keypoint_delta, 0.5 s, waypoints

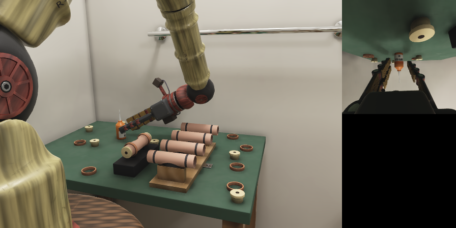R -145 286 937, -82 47 32, -36 1 -93, 52. Camera 336, -1 26 97, 100 2 0

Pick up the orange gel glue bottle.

R474509510492500477509499522
